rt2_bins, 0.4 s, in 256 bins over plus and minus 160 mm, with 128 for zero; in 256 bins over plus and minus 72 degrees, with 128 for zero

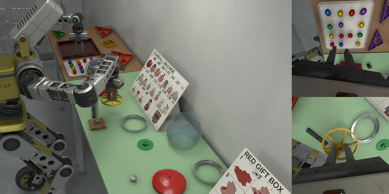R 422 -219 142, 0 -1 -100, 72 -69 0, 25. L 379 363 157, 0 0 -100, 97 -26 0, 26. Base. Camera 29 -1518 1024, 34 77 -54, 92 -38 5

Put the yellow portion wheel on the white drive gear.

0 132 197 159 128 129 99 221 128 128 128 128 128 128 194 128 128 128
